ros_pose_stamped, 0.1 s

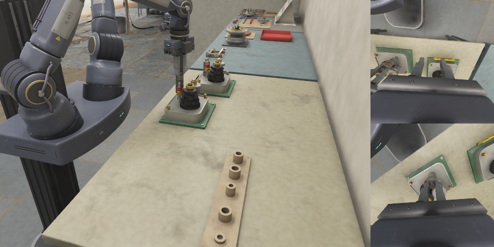R 365 190 1007, -1 0 -100, 42 91 0, 15. L 285 376 1066, 0 0 -100, 1 100 0, 41. Base. Camera 679 -784 1358, -25 84 -49, 96 29 0
right_pose: {position: {x: 0.3650, y: 0.1896, z: 1.0067}, orientation: {x: -0.216, y: -0.976, z: 0.000, w: 0.003}}
right_gripper: {position: 0.0152}
left_pose: {position: {x: 0.2853, y: 0.3757, z: 1.0655}, orientation: {x: -0.003, y: -1.000, z: 0.001, w: 0.001}}
left_gripper: {position: 0.0415}
base: {forward: 0.0000, left: 0.0000, turn_left: 0.000}

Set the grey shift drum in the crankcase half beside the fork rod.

right_pose: {position: {x: 0.3650, y: 0.1893, z: 1.0039}, orientation: {x: -0.218, y: -0.976, z: -0.002, w: 0.001}}
right_gripper: {position: 0.0000}
left_pose: {position: {x: 0.2851, y: 0.3758, z: 1.0656}, orientation: {x: -0.003, y: -1.000, z: 0.001, w: 0.000}}
